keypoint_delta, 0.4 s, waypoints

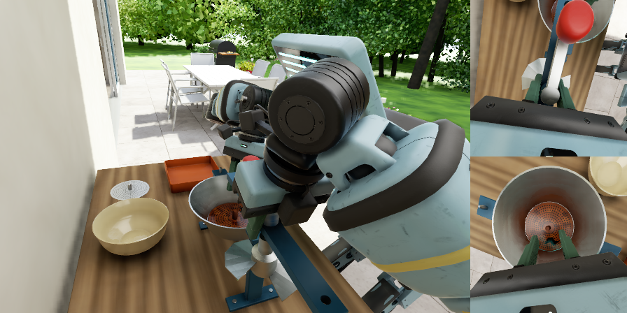R 25 346 545, -18 95 -27, -79 2 61, 40. L 54 254 302, -11 94 32, 94 0 34, 28. Base. Camera 544, 2 43 90, 100 -4 0

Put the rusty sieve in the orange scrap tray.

R491560486496500503503500497 L500498500475501491527501510
